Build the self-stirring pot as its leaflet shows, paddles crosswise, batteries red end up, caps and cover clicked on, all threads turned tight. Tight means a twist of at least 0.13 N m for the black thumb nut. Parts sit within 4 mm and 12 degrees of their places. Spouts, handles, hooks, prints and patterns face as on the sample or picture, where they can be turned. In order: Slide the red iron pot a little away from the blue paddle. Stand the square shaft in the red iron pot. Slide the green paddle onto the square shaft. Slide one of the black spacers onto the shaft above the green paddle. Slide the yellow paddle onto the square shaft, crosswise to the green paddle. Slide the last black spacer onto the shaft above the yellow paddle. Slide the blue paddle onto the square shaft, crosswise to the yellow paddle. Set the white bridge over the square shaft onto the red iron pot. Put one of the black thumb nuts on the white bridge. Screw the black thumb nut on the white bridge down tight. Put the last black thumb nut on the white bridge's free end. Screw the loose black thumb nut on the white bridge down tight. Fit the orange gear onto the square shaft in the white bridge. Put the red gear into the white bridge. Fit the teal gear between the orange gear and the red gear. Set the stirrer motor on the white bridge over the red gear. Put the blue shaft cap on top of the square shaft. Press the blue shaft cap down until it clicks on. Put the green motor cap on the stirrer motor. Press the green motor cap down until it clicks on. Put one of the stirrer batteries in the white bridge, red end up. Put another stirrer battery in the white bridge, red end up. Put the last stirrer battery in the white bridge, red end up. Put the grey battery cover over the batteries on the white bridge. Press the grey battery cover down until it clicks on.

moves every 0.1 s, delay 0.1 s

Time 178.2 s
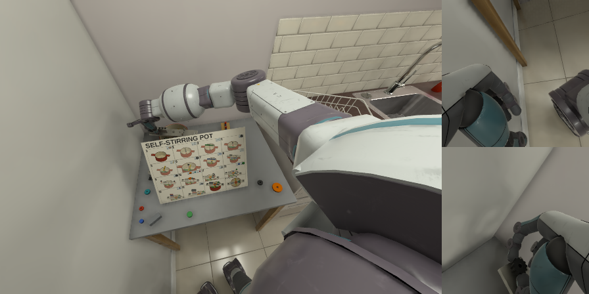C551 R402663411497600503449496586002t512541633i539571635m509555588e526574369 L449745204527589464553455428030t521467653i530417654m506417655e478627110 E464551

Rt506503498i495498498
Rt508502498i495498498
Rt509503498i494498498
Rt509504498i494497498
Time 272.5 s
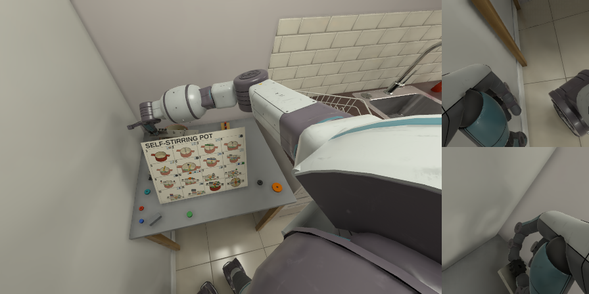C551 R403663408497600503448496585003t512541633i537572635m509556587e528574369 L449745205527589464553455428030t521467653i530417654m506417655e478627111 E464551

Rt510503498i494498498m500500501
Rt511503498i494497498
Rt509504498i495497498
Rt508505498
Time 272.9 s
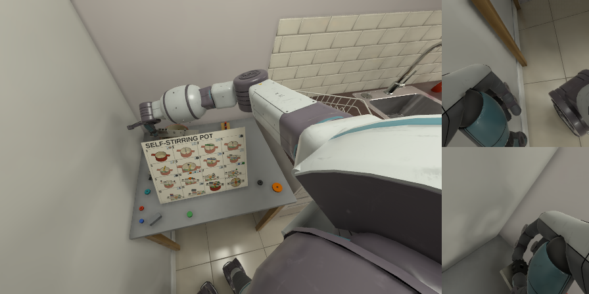C551 R402663407497600503448496585007t519538633i530576635m509556587e528574369 L449745205527589464553455428030t521467653i530417654m506417655e478627111 E464551

Rt503498500i498502500
Rt501496500i499505500
Rt499495501i500506500
Rt496497500i504503499
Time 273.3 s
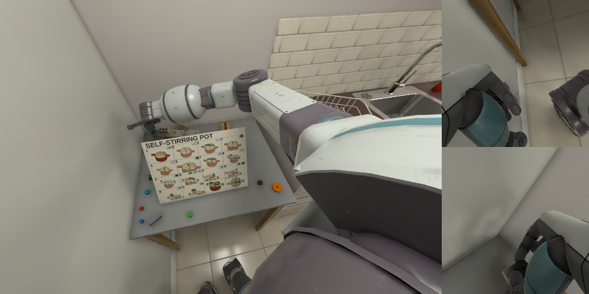C551 R403663408497600503448496585010t525537633i527578635m509556588e528574369 L449745204527589464553455428030t521467653i530417654m506417655e478627110 E464551

Rt490500500i509499500
Rt486502500i512495500
Rt487504500i510494500
Rt494505500i504494500
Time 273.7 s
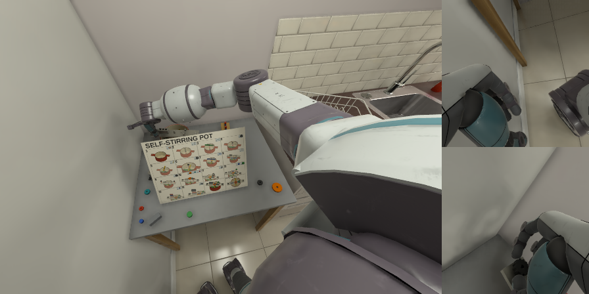C551 R403663408497600503448496585012t515535633i536579635m509556588e528574369 L449745204527589464553455428030t521467653i530417654m506417655e478627110 E464551

Rt501507500i499493499
Rt506508499i496492498
Rt506506499i496494498
Rt505505499
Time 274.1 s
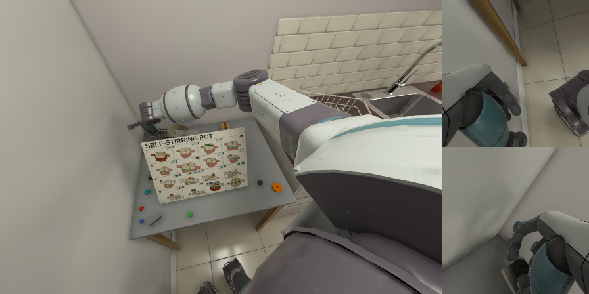C551 R403663408497600503448496585002t510541633i539570634m509556588e528574369 L449745205527589464553455428030t521467653i530417654m506417655e478627110 E464551

Rt505504499i497498499
Rt506503498i497499498
Rt507503498i496499498
Rt508503498i496499498
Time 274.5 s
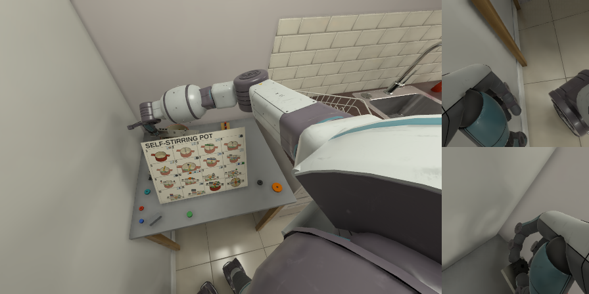C551 R403663407497600503448496585002t513541633i537571634m509556588e528574369 L449745205527589464553455428030t521467653i530417654m506417655e478627111 E464551

Rt507503498i495499499
Rt507503498
Rt506503498i496498499
Rt501497501i498503501
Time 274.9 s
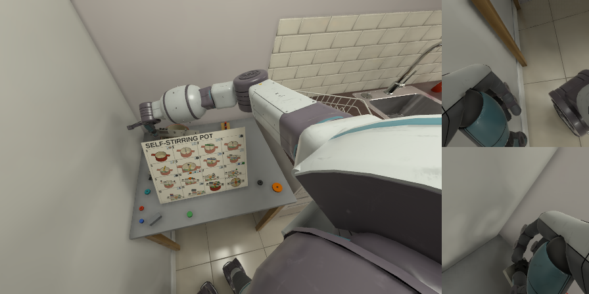C551 R402663407497600503448496585004t520540632i531573634m509556588e528574369 L449745205527589464553455428030t521467653i530417654m506417655e478627111 E464551

Rt499495501i500506501
Rt498494500i501507500
Rt497496500i503505500
Rt494499500i506501500
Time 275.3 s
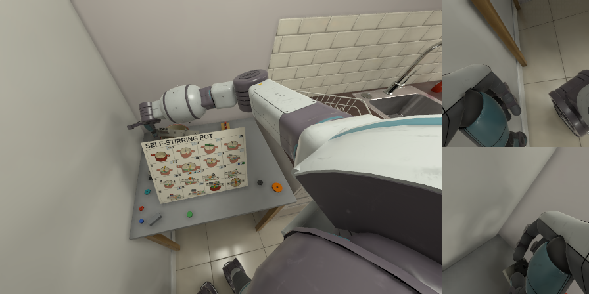C551 R403663408497600503448496585011t521536633i530579635m509556588e528574369 L449745205527589464553455428030t521467653i530417654m506417655e478627111 E464551

Rt491502500i509497500
Rt490504500i509495500
Rt494504500i505495500
Rt500506500i500494499
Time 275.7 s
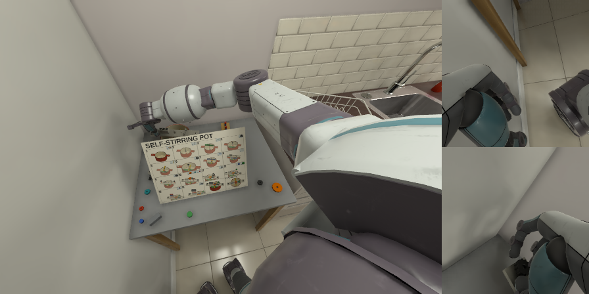C551 R403663408497600503448496585010t511536633i540578635m509556588e528574369 L449745204527589464553455428030t521467653i530417654m506417655e478627110 E464551

Rt504508499i496492498
Rt505508499i495492498
Rt505505499i496496499
hold
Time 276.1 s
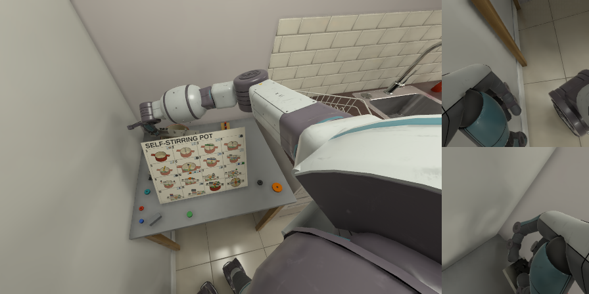C551 R403663407497600503448496585000t511542633i538569633m509556588e528574369 L449745204527589464553455428030t521467653i530417654m506417655e478627111 E464551

Rt504503499
hold
hold
Rt504503498i499500499
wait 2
Rt504503499
Rt498497500i502505501
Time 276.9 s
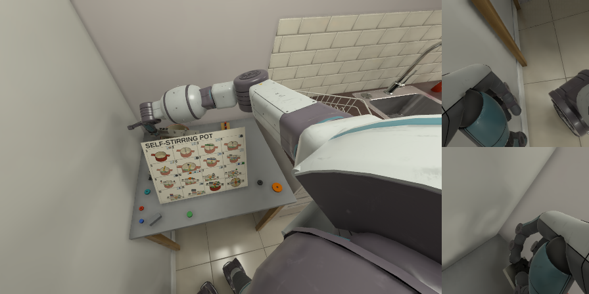C551 R403663407497600503448496585001t514542633i536569633m509556588e528574369 L449745204527589464553455428030t521467653i530417654m506417655e478627111 E464551

Rt497495500i504508501
Rt496496500i504507501
Rt497498500i503503501
Rt497500500i502500500
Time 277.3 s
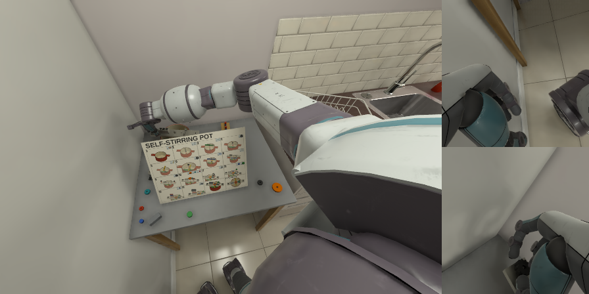C551 R403663408497600503448496585009t511537633i540577634m509556588e528574369 L449745204527589464553455428030t521467653i530417654m506417655e478627110 E464551

Rt497501500i502499500
Rt498502500i501498500
Rt501503500i499496500
Rt504506499i496494499
